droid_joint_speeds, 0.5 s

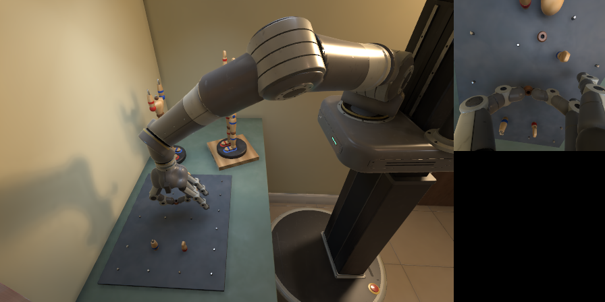R joints -42 69 -48 91 48 59 125, 641 92 57, 0 0 -100, -99 -14 0, 11, tips 0 -20 157, 30 100 175, 0 14 159, -30 99 175. Torso joints 820. Base. Camera 432 596 692, 4 -77 -63, -100 -2 -4

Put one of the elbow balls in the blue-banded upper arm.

[0.14, -0.28, -0.19, 0.00, -0.35, 0.31, -0.18, 1.00, 0.000, 0.000, 0.000, 0.000, -0.009, 0.004, 0.000, 0.000, 0.000, 0.000, -0.002, 0.001, 0.001, 0.000, 0.000, 0.000]
